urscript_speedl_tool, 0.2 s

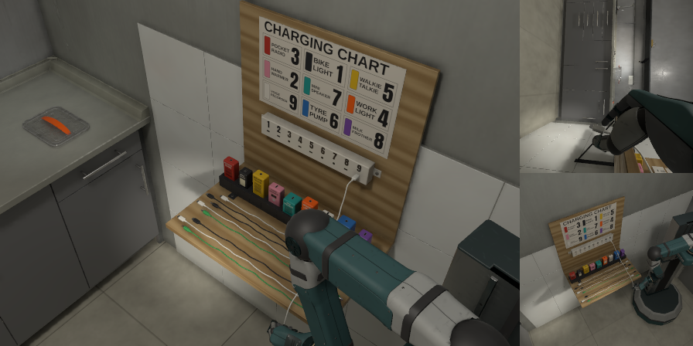R 57 1193 716, -3 64 77, -96 -24 17, 11, tips 15 28 124, 15 66 126, 7 43 73. Base. Camera 1989, 0 67 74, 100 0 0

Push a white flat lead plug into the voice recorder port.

speedl(in_tool([0.005, -0.001, -0.006, 0.00, 0.00, 0.00]), a=5)
rq_move(225)
set_thumb([0.000, 0.000, 0.000])
set_index([0.000, 0.000, 0.000])
set_middle([0.000, 0.000, 0.000])
set_base([0.000, 0.000, 0.00])
